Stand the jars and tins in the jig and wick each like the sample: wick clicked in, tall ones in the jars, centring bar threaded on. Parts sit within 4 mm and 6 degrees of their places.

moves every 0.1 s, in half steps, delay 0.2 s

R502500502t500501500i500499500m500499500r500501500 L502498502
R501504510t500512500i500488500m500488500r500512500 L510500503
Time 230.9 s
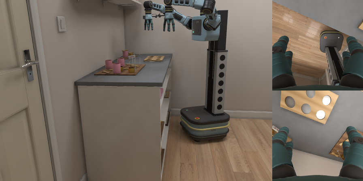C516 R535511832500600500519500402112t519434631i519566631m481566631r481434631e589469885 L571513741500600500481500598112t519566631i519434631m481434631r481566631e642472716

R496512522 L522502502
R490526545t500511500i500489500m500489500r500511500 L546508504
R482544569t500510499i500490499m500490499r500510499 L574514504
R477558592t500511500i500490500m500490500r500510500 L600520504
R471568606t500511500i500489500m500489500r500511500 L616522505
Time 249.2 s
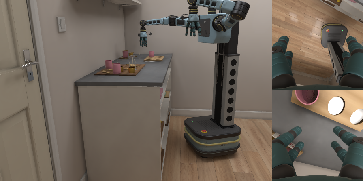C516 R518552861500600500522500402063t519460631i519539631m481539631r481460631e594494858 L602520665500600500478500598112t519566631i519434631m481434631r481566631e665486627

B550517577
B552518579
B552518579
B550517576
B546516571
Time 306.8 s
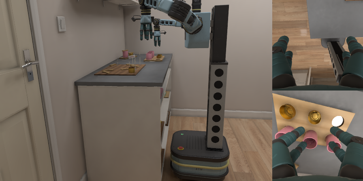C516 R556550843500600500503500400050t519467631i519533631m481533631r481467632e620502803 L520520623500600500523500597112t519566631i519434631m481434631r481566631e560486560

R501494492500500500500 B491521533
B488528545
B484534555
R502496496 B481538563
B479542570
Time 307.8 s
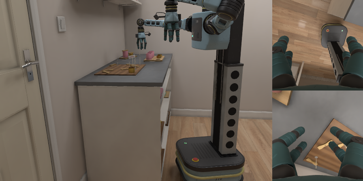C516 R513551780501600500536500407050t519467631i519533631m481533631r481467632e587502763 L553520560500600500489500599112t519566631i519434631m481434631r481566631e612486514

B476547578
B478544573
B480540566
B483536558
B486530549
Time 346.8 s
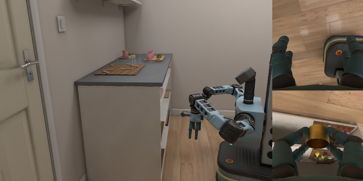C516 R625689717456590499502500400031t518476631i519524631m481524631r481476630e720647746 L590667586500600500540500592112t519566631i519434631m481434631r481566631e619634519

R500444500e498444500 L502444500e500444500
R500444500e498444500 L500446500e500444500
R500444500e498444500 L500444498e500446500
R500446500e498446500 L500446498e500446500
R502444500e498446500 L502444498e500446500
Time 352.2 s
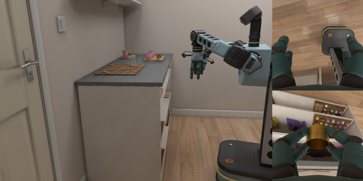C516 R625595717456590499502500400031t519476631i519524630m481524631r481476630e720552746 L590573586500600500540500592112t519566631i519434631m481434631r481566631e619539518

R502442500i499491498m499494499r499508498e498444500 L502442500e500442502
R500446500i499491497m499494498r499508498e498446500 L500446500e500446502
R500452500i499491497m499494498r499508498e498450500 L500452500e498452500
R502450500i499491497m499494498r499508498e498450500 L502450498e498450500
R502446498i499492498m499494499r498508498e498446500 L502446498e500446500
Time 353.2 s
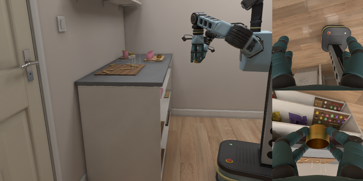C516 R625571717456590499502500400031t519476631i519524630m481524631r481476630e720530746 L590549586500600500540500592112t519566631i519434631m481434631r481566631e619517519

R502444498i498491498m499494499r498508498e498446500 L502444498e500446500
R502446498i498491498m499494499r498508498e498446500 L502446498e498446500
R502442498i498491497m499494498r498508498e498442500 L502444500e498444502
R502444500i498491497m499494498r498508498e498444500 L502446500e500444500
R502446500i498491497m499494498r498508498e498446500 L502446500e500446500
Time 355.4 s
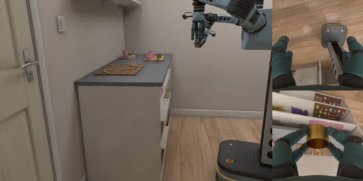C516 R625542717456590499502500400031t519477631i519524630m481524631r481476630e720499746 L590520586500600500540500592112t519566631i519434631m481434631r481566631e619486518

R538512605500524498500i499491498m499494499r498508498
R542514622500528498500i499491498m499494499r498508498
R546514628502528496500i499491498m499494499r498508498
R546514630502528496500i499491498m499494499r498508498
R546514628502528496500i499491498m499494499r498508498
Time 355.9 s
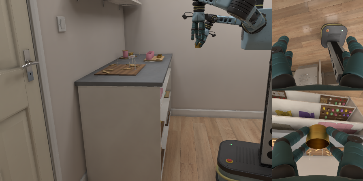C516 R630544733457590504490500400031t519477631i519524630m481524631r481476630e729503744 L590520586500600500540500592112t519566631i519434631m481434631r481566631e619486518

R544514624502528496500i499491497m499494498r498508498
R538512605502524498500i499491497m499494498r498508498
R530508581502520498500i499491497m499494498r498508498
R518504550i499491498m499494499r498508498
Ri499491498m499494499r498508498
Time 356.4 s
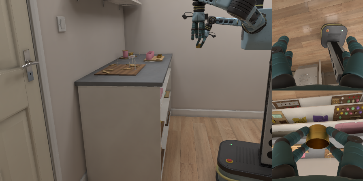C516 R639547759461591512472500404031t519477631i519524630m481524631r481476630e736506741 L590520586500600500540500592112t519566631i519434631m481434631r481566631e619486518

Ri499491498m499494499r498508498
R502498500i499491497m499494499r498508498
Ri499491497m499494499r498508498
R502498498502500500500i499491498m499494499r498508498
Ri499491498m499494499r498508498
Ri499491497m499494498r498508498
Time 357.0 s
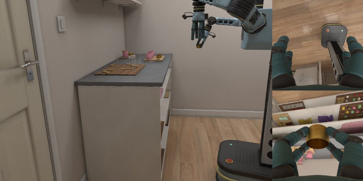C516 R641548766462591514467501406031t519477631i519524630m481524631r481476630e736506741 L590520586500600500540500592112t519566631i519434631m481434631r481566631e619486518

Ri499491497m499494498r498508498
Ri499491497m499494498r498508498 B505499502
Ri499491498m499494499r498508498 B514498506
Ri499491498m499494499r498508498 B524496510
Ri499491498m499494499r498508498 B533495513
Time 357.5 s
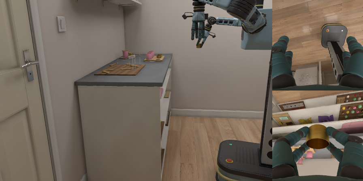C516 R641548766462591515467502406031t519477631i519524630m481524630r481476630e736506741 L590520586500600500540500592112t519566631i519434631m481434631r481566631e618486519

Ri499491498m499494499r498508498 B541493516
Ri499491497m499494499r498508498 B548492519
Ri499491497m499494499r498508498 B554492521
Ri499491497m499494498r498508498 B558492523
Ri499491498m499494499r498508498 B561491524
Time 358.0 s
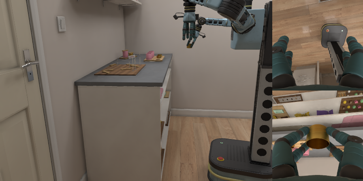C516 R621548772461591513471502404031t519477631i519524630m481524631r481476630e714506753 L579520590500600500536500593112t519566631i519434631m481434631r481566631e608486524

Ri499491498m499494499r498508498 B562490525
Ri499491498m499494499r498508498 B562491525
Ri499491498m499494499r498508498 B560491524
Ri499491497m499494498r498508498 B556492522
Ri499491497m499494498r498508498 B551492520
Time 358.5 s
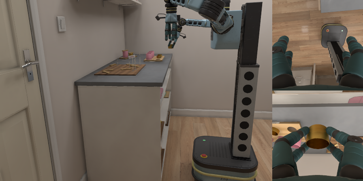C516 R577548781460591509480502402031t519477631i519524630m481524631r481476630e675506770 L552520597500600500527500596112t519566631i519434631m481434631r481566631e589486533

Ri499491497m499494498r498508498 B545493518
Rt500505498i499492498m499494499r498508498 B537494515
Ri499492498m499494499r498508498 B528496512
Ri499491498m499494499r498508498 B519497508
Rt500504499i499491498m499494499r498508498 B510498504
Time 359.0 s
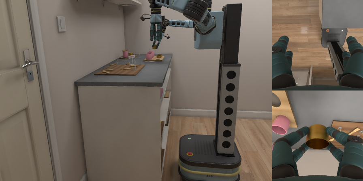C516 R544548786460591507487502401031t519477631i519524630m481524630r481476630e643506781 L532520600500600500520500598112t519566631i519434631m481434631r481566631e574486539

Ri499491498m499494499r498508498
Ri499491498m499493499r498508498
Ri499491498m499493499r498508498
Ri499491497m499494498r498508498
Ri499491497m499494498r498508498
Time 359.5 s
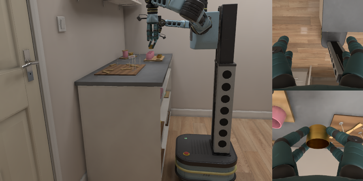C516 R538548786459591506489502401031t519477630i519524630m481524631r481476630e636506783 L528520600500600500519500598112t519566631i519434631m481434631r481566631e571486540

Ri499491497m499494498r498508498
Ri499491498m499494499r498508498
Ri499491498m499494499r498508498
Ri499491498m499494499r498508498
Ri499491498m499494499r498508498
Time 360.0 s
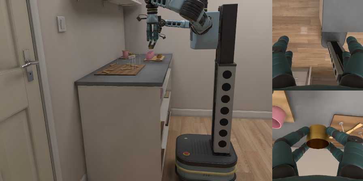C516 R537548786460591506489502401031t519477630i519524630m481524631r481476630e636506783 L528520600500600500519500598112t519566631i519434631m481434631r481566631e571486540

Ri499491498m499494499r498508498
Ri499491498m499494499r498508498
Ri499491497m499493498r498508498
R502506498i499491497m499493498r498508498
R502520498i499491497m499494498r498508498
R502546498i499491498m499494499r498508498
R502574500i499491498m499494499r499508498
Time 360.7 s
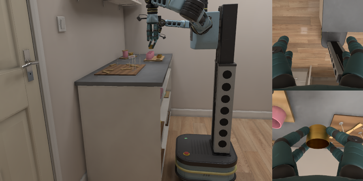C516 R537548786459591506489502401031t519477630i519524630m481524631r481476630e636506783 L528520600500600500519500598112t519566631i519434631m481434631r481566631e571486540

R502598500i499491498m499494499r499508498
R502614500i499491498m499494499r499508498
R504614498500500500500i499491498m499494499r499508498
R504606498i499491498m499494499r499508498
R504584498i499491497m499493498r499508498
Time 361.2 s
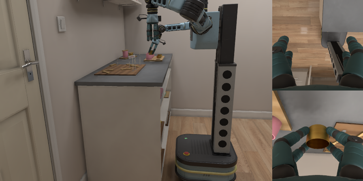C516 R537563786460591506489502401031t519477630i519524630m481524631r481476630e636506783 L528520600500600500519500598112t519566631i519434631m481434631r481566631e571486540

R504560498i499491497m499493498r499508498
R502538498i499491497m499493498r499508498
R502524498i499491498m499494499r499508498
R502514498i499491498m499494499r499508498
Ri499491498m499494499r499508498
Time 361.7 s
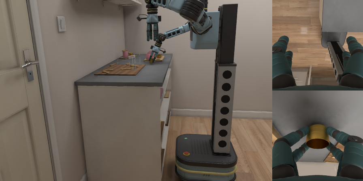C516 R537580786460591506489502401031t519477630i519524630m481524631r481476630e633506783 L528520600500600500519500598112t519566631i519434631m481434631r481566631e571486540

Ri499491498m499494498r499508498
Ri499491497m499493498r499508498
Ri499491497r499508498
Ri499491498m499494499r499508498
Ri499491498m499494499r499508498
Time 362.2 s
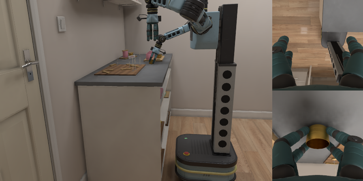C516 R538582786460591506489502401031t519477630i519524630m481524631r481476630e632506783 L528520600500600500519500598112t519566631i519434631m481434631r481566631e571486540

Ri499491498m499494499r499508498
Ri499491497r499508498
Ri499491497r499508498
Ri499491498r499508498
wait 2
Rt500503500i499494499m500496499r499505499
R502498498t500501500i500499500m500499500r500501500
Rt500498500i500501500m500502500r500498500
Rt500496500i500503500m500504500r500496500
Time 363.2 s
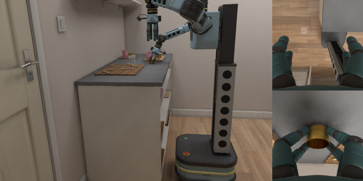C516 R538582786460591506489502401032t519477631i519524630m481524631r481476630e632506783 L528520600500600500519500598112t519566631i519434631m481434631r481566631e571486540

Rt500493500i500507500m500507500r500493500
Rt500489500i500512500m500511500r500489500
Ri500509500m500508500r500492500
Rt499495500
hold
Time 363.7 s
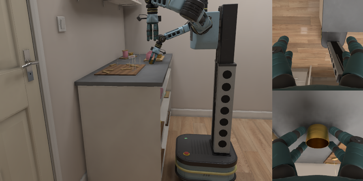C516 R538582786460591506489502401049t519467631i519533631m481533631r481468631e632506783 L528520600500600500519500598112t519566631i519434631m481434631r481566631e571486540

hold
Rr500499501
hold
R500498498
hold
R500498498500500498500
R500498498498500494500
R500496498497500490500
R498496500497500482500
R498494500496500476500
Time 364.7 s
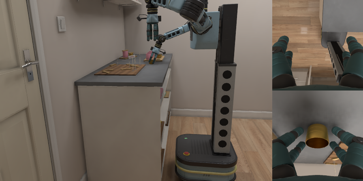C516 R537582786461592506489502401055t518464631i519536631m481535631r481464631e631506784 L528520600500600500519500598112t519566631i519434631m481434631r481566631e571486540

R496494500496500472500
R496494500496500472500
R496494500496500472500
R498492500496500472500
R496492500496500472500
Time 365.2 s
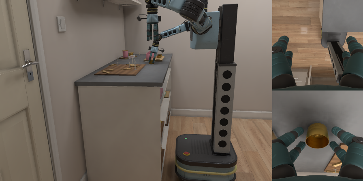C516 R537582786474596504489501401055t518464631i519536631m481535631r481464631e624506784 L528520600500600500519500598112t519566631i519434631m481434631r481566631e571486540

R498492500496500472500e440488495 Le500498500
R496494498496500476500
R498496498497500482500
hold
hold
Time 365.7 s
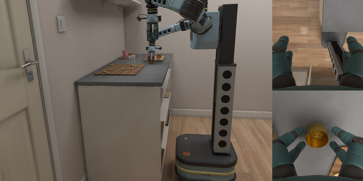C516 R537581786496600500489500401055t518464631i519536631m481535631r481464631e613504784 L528520600500600500519500598112t519566631i519434631m481434631r481566631e571486540

R502498500
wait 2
Rt500502501i500498501m500498500r500502500
Rt500505501i500495501m500495500r500505500
Rt500505500
Rt500505500i500495500m500495500r500505500
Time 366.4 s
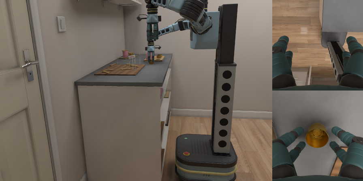C516 R536580786500600500489500401055t518465631i519536631m481535631r481464631e610504783 L528520600500600500519500598112t519566631i519434631m481434631r481566631e571486540

Rt500506500i500495500m500495500r500505500
Ri500495500m500495500r500506500
Rt500505500i500495500m500495500r500506500
Rt500506500i500494500m500495500r500506500
Rt500506500i500494500m500495500r500506500
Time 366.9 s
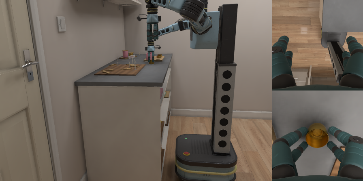C516 R536580786500600500489500401039t518473631i519529631m481528631r481471632e610504783 L528520600500600500519500598112t519566631i519434631m481434631r481566631e571486540

Rt500506500i500494500m500495500r500506500
Rt500502499i500498499m500499499r500502499
Rt500505498i500493498m500494498r500506498
Rt500507498i500489497m500490497r500509497
R502492498
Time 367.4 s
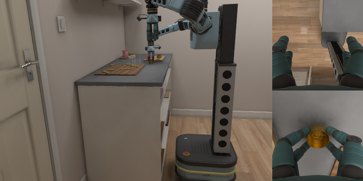C516 R536580786500600500489500401031t518478632i519525632m481525631r481477632e610504783 L528520600500600500519500598112t519566631i519434631m481434631r481566631e571486540

R502482498t500505498i500491497m500492498r500507498
R502464500t500504499i500493498m500494499r500505499
R502444500
R502416500
R504392502r500506498
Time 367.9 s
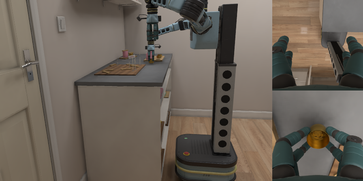C516 R536577786500600500489500401030t518478631i519524631m481524631r481477631e611503784 L528520600500600500519500598112t519566631i519434631m481434631r481566631e571486540

R509386513t500505498i500492498m500493498r500507498
R518396530t500506498i500491498m500492498r500508498
R532424557m500491498
R546450582i500490498
R556474601
